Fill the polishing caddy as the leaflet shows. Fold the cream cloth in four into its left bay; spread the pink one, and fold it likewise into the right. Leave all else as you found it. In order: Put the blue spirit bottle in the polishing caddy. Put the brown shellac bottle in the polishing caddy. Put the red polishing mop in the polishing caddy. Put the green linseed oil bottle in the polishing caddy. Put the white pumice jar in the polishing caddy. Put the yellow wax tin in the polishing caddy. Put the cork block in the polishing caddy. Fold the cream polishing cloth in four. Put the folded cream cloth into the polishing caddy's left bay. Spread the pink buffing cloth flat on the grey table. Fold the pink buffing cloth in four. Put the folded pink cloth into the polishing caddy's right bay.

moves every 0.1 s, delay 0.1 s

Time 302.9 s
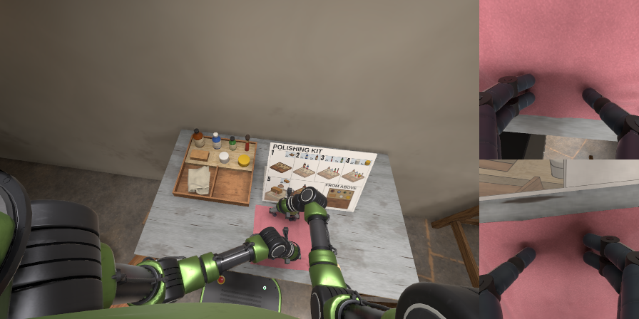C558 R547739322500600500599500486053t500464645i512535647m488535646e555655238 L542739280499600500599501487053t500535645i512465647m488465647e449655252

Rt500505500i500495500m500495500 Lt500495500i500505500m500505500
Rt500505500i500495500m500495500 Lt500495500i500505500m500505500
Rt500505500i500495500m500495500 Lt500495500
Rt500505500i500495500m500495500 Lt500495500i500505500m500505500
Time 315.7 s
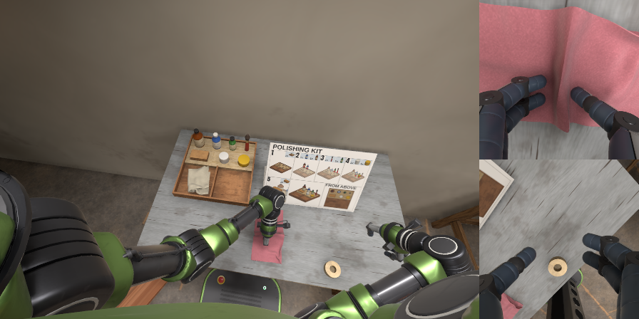C558 R615688283517598508561496421053t500464646i512535647m488535647e542654227 L526738303500600500491500400026t500521645i512478647m488478646e466651268

Lt500495500i500505500m500504500
Lt500495500i500505500m500504500
Lt500495500i500505500m500504500
Lt500495500i500505500m500504500
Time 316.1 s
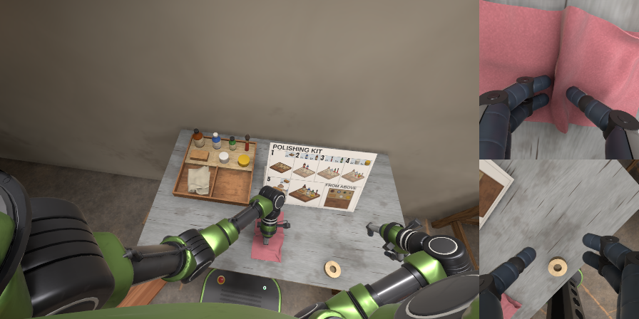C558 R615688283517598508561496421053t500464646i512535647m488535647e542654227 L526738303500600500491500400017t500516645i512483647m488482646e466651268

Lt500495500i500505500m500504500
Lt500495500i500505500m500504500
Lt500495500i500505500m500504500
Lt500495500i500505500m500504500
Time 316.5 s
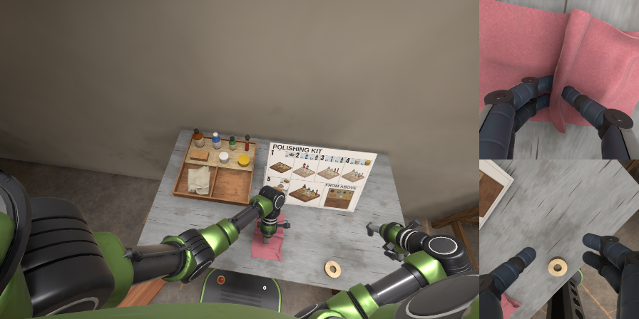C558 R615688283517598508561496421053t500464646i512535647m488535647e542654227 L526738303500600500491500400007t500511645i512488647m488486646e466651268

Lt500495500i500506500m500504500
Lt500495500i500506500m500505500
Lt500499500i500507499m500506500
L498502499i500503498m500506499
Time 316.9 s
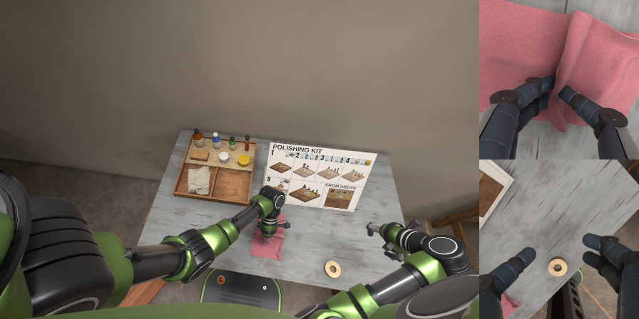C558 R616688283517598508561496421053t500464646i512535647m488535647e542654227 L526738303500600500491500400002t500508646i512490648m488488647e466651268

Li500502498m500508499
Lt500499499m500508499
Lt500497499i500503499m500503499
Lt500484492i500513495m500511494
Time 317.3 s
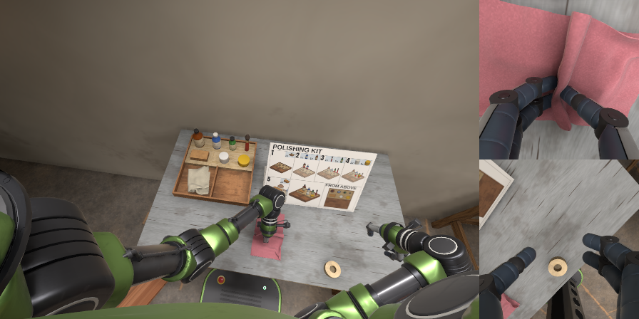C558 R615688283517598508561496421053t500464646i512535647m488535647e542654227 L526738303500600500491500400001t500509646i512491647m488492648e466651268

Lt500473484i500522490m500520489
Lt500466476i500528484m500527484
Lt500468478
Li500526485
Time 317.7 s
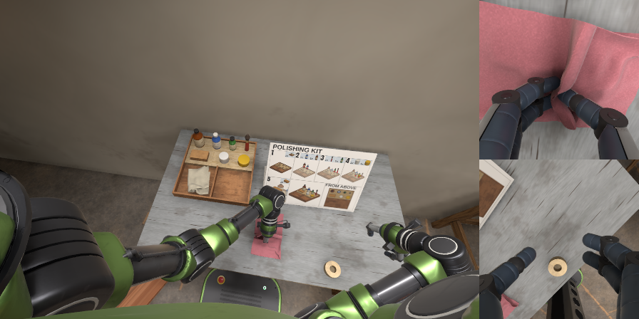C558 R615688283517598508561496421053t500464646i512535647m488535647e542654227 L526738303500600500491500400000t500506644i512493646m488493646e466651268

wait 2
L499488498502498499500
L499474498504496497500
L499459498506494496500
L498451498506494495500
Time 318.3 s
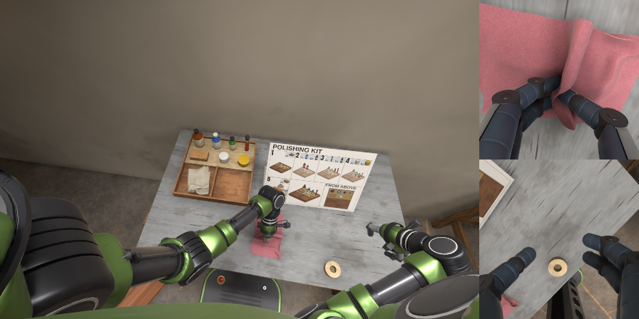C558 R615688283517598508561496421053t500464646i512535647m488535647e542654227 L526735302502600502493502400000t500506644i512493646m488494646e463652266

L498446498506494495500
L498446500505492496500
L497447506502486495500
L495451513498478495500
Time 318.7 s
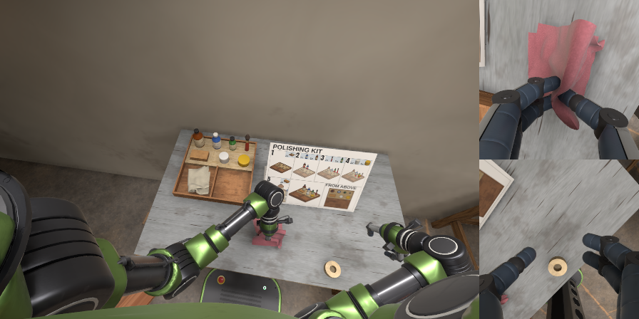C558 R616688283517598508561496421053t500464646i512535647m488535647e542654227 L526717303507599509502509400000t500506644i512493646m488494646e456654260

L492458519494472494500
L490466523492468495500
L489473527490467495500
L488478531490466496500
